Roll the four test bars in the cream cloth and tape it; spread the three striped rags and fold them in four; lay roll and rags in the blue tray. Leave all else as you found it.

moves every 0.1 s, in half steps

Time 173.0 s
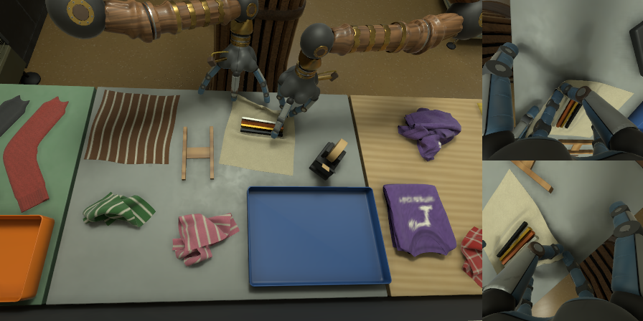C568 R509693390495591459508541591000t500490678i619500676m500509677r382500676e423602374 L557690374500600492586496449000t500509681i615500677m500490681r385500677e659611401

R499498502510500498500 L505498526492488503500
R501498503507502499500 L505500524493490501500
R501500503507500499500 L503504523493490501500
R500502504509500499500 L503508525493488501500
R499502502509500499500 L503508525495488502500
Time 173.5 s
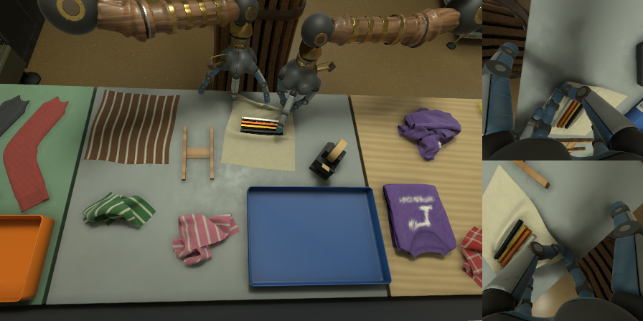C568 R509693390496594467509533594000t500490678i619500676m500509677r382500676e420600373 L558691380498599484592495461000t500509681i615500677m500490681r385500677e661613408

R499502502507500499500 L503510523495490502500
R501502503507500499500 L503512519495492502500
R501502503507500499500 L501510518495494502500
L501506513497496501500
L501502509
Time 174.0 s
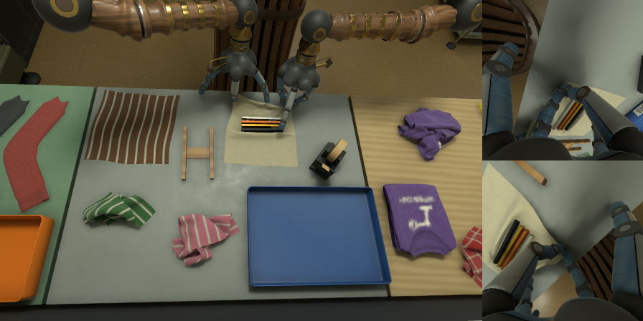C568 R509694390497596472509528596000t500490678i619500676m500509677r382500676e419598373 L559694384498598480594495466000t500509681i615500677m500490681r385500677e663615413

R500500504 L500500504500498500500
hold
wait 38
Ri501500499r498500500 Lt500483490i501500499m500522487r499500500
Rt500497500i509500495m500502500r490500495 Lt500493494i511500494m500511492r489500495
Rt500490501i517500490m500511502r483500490 Lt500510499i520500489m500494497r480500489
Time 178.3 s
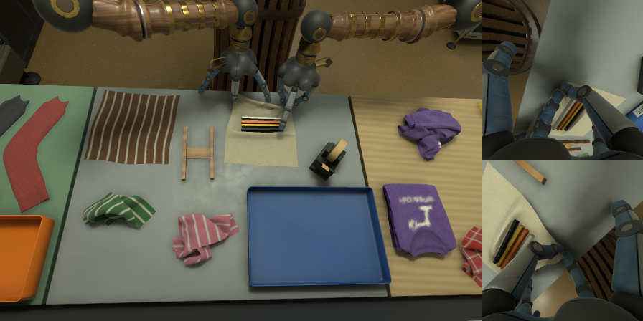C568 R509694391497596472509528596002t500488678i624500673m500510676r376500673e419598373 L559694384498598480594495467000t500510681i621500674m500490680r378500674e663615413

Rt500486501i516500490m500515502r484500490 Lt500517498i520500488m500484499r479500487
Ri516500489m500513502r484500489 Lt500516499i516500489m500481500r484500489
Ri513500490r487500490 Lt500510499i514500489m500486501r487500490
Rr492500493 Lm500495501
Rr492500493 Lt500501500i505500496m500495502
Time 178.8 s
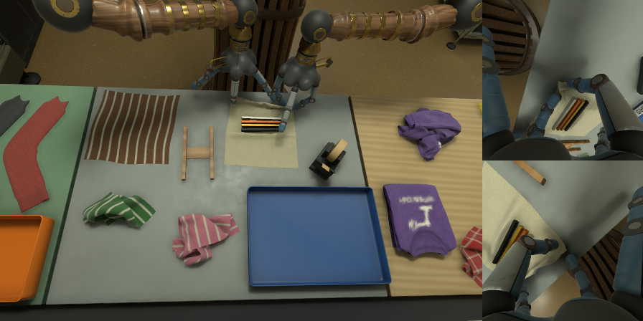C568 R509694391496596472509528596029t500475679i645500659m500524679r360500663e419598373 L559694384498598480594495467030t500527679i645500659m500477677r356500659e663615413

R502498501r492500493
Rr494500494 Lm500494502
Rr492500492 Lm499493502
Rr493499493 Lm499493503
Rr489499490 Lm499493503
R502494501t500496500m500505500 L497496503m499492503
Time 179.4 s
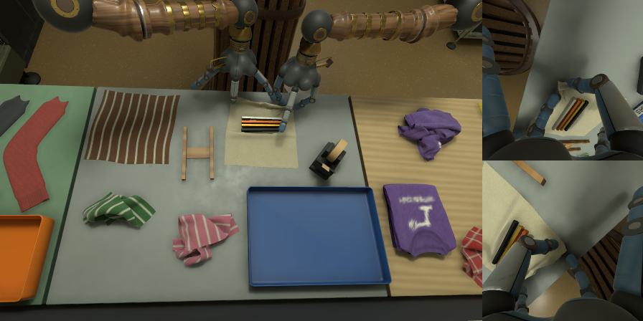C568 R509694391496596472509528596030t500475679i645500658m500524679r360500662e419598373 L560694384498598480594496467032t500527679i646500658m501475678r356500659e663615413

R504486502502502496500t500490500m500510500r488500490 L497488503e497506503
R504476502503506497500t500486500m500515500r488500490 L497478501m499492502
R504466502503508497500t500484500m500517500r488499489 L497470501503500499500
R504462500502508494500t500483500m500518500r489499489 L497466501m499491503
R504464500502506494500t500483500m500519500r490498490 L499468502503500497500m499490504
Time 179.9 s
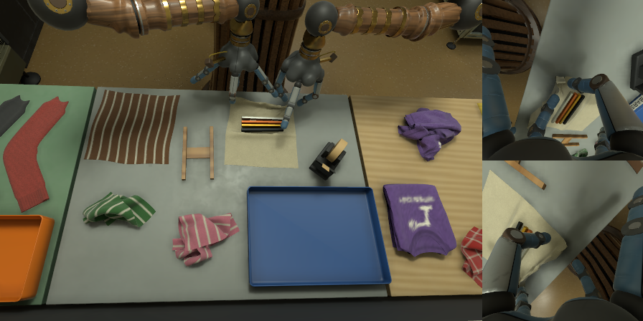C568 R509688391496597475513526596069t500455679i645500658m500544678r357501660e417597373 L560687384497598481594496467031t500527679i646500658m499476678r356500659e664614413

R504468500502510494500t500482500m500519500r486498485 L501474503505500498500m500489504
R503476499505522493500t500483500m500519500r485500484 L503478499505498498500
R498482495508532492500t500483500m500518500r490501490e470516535 L508480497505496498500
R495484491509534493500t500483500m500518500r501501501e469518539 L510480498507496499500m500504498
R495484487509532495500t500482500m500518500r508501508e475516535 L512480496506498500500m501507498
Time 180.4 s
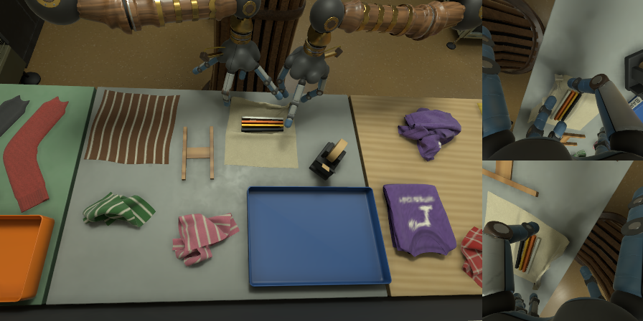C568 R509682389496598482538518591131t500424679i645500658m500575679r347500650e411599379 L562681384499599487595497469039t500527679i646500658m499468680r356500659e664613412

R494484484506532496500t500483500m500518500 L518482494506498500500
R492484482506530496500t500483500m500517500 L522482494505496498500m500504499
R491486479507528494500t500489500r502500502 L522482494505496498500e510496508
R490488476507528494500 L522484494506498500500
R489488474506528496500t500499500 L523484492506498500500
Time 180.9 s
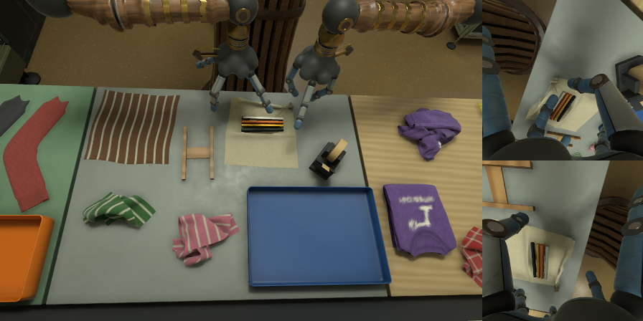C568 R507678384497599489560511579170t500405679i645500658m500594679r353500657e406602388 L567677382499600492596498471034t500527679i646500658m500473679r356500659e668611414

R490488472506524496500 L525484493505498498500
R488488471506522496500t500501500 L527486492505498498500
R487488473505522498500 L527486492504498500500
R489490474505520498500 L525486491503498499500
R490490472503518497500 L526488494503498499500
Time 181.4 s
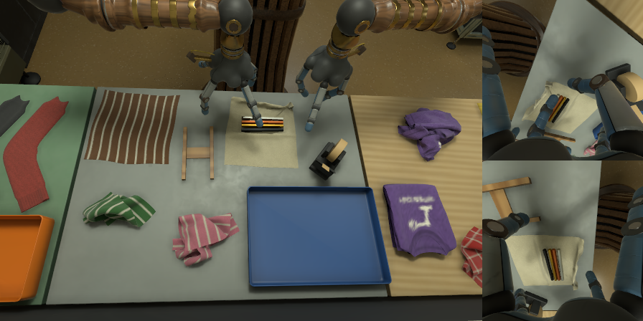C568 R503675376498600496577504563169t500406679i645500658m500594679r354500657e402603392 L575672379500600497596499473034t500527679i646500658m500473679r356500659e672606415

R488492471503516497500 L527490492503498499500
R489492474503514497500 L525490493503498499500
R488494476503512499500 L522490494503498499500
R488494478501512498500 L522492494
R491494479501510498500 L520494493502500501500
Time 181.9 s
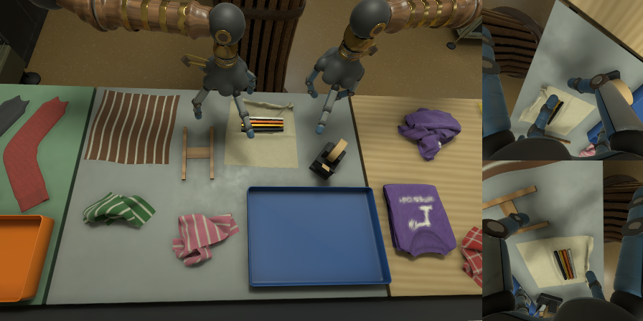C568 R501673368500600499585500553169t500406679i645500658m500594679r354500657e400603395 L582670377501600499597499474034t500527679i646500658m500473679r356500659e676602418

R492496482501506498500 L517494496
R493498486500504500500 L512496496
R494498489 L510498498e500502506
L506498500e498504504
R499498502500500500500 L502498501500498500500e498502499
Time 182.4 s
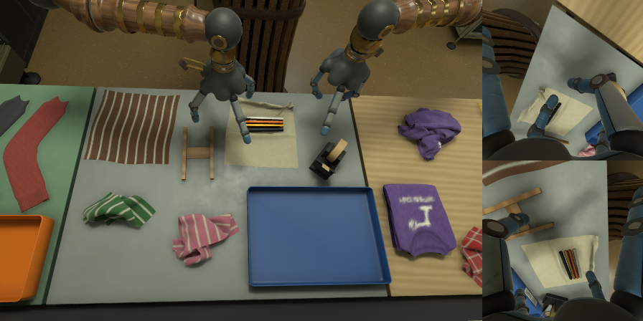C568 R499673365500600500586500551169t500406679i645500658m500594679r354500657e399603395 L585670376500600500597500474034t500527679i646500658m500473679r356500659e678601420

L499498502
hold
hold
R516504498500504500500t500501500m500499500
R535510495500508500500e535526489
R548514494500512500500t500505500i499500500m500493501r503500502
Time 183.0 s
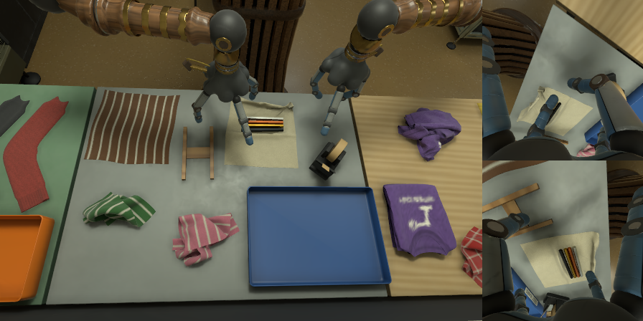C568 R502674365500600500587500549168t500406679i645500658m500594679r354500657e403605394 L584670376500600500597500475034t500527679i646500658m500473679r356500659e678601420

R557516493500514500500t500501500i501500499m500498500r501500500
R562520491498518499500t500501500m500497500
R565522490498520499500t500506501i501500499m500490501r502500502
R564522492498522499500t500499500i503500497m500499500r499500500
R561524493498522499500t500505500i501500499m500493500r500500501
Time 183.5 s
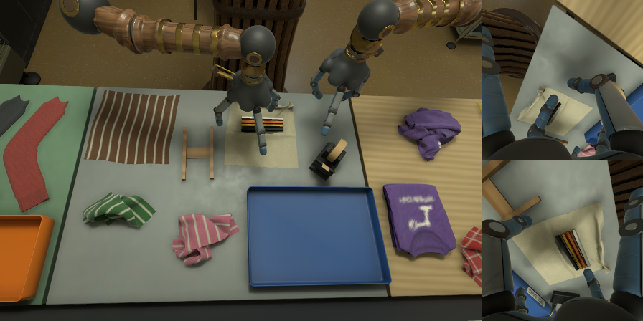C568 R520680361500600500595500532154t500411680i642500661m500585680r356500659e420615389 L585670376500600500597500475034t500527679i646500658m500473679r356500659e678601420

R556524495498524499500t500498499i505500496m500505499r498500499
R548524494498524499500
R536524496498524499500
R525524497498524499500i501500499
R515522500499516497500
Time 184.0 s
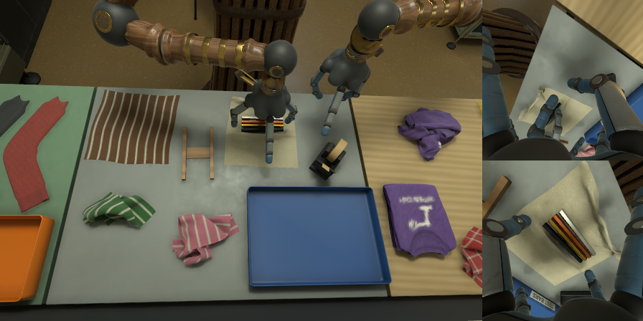C568 R532686360500600500599500512160t500410679i646500657m500590679r355500659e433623390 L585670376500600500597500475034t500527679i646500658m500473679r356500659e678601420

R509522499
R504524502498502499500
R504526502
R504524502498502499500
R502520501
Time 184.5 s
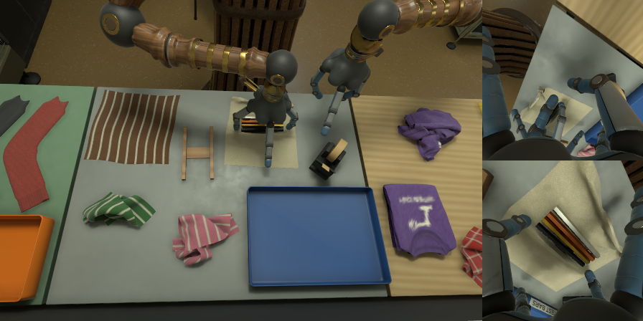C568 R534694359500600500600500506161t500410679i646500658m500590679r355500659e435626392 L585670376500600500597500475034t500527679i646500658m500473679r356500659e678601420

R502516501500502500500
R501512503
R499506502
hold
hold
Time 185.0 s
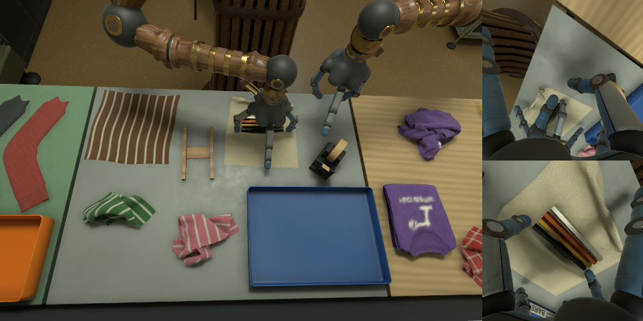C568 R535697359500600500600500505161t500410679i646500658m500590679r355500659e436626393 L585670376500600500597500475034t500527679i646500658m500473679r356500659e678601420

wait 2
Rt500504500m500497500
Rt500510500m500492500
Rt500502500m500498500
Rt500504501i497500503m500494501r501500500
Rt500505501i493500506m500491501r506500505
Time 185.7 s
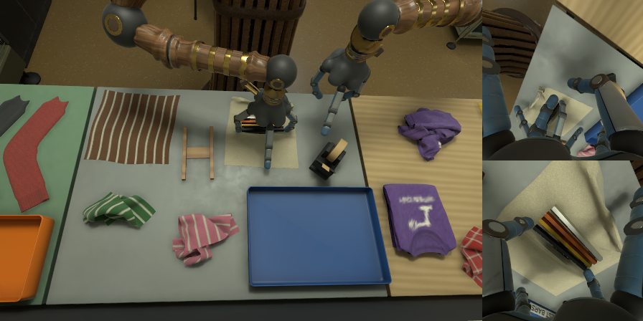C568 R535697359500600500600500505148t500416679i645500659m500584679r358500661e436626393 L585670376500600500597500475034t500527679i646500658m500473679r356500659e678601420

Ri493500506r509500507
Rt500506500i492500506m500492500r508500506
Ri492500506m500491500r505500504
Rt500506500i492500506r502500501
Rt500507500i492500505m500491500
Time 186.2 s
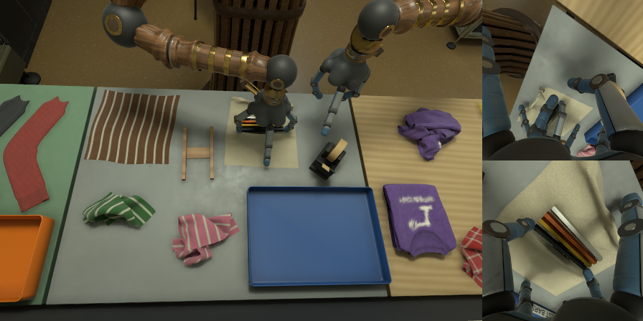C568 R535697359500600500600500505146t500417679i634500668m500583679r370500671e436626393 L585670376500600500597500475034t500527679i646500658m500473679r356500659e678601420

Ri492500505m500490500
Ri493500504r505500503
R498494504i493500504r506500504
R498488504
R498482504i495500502
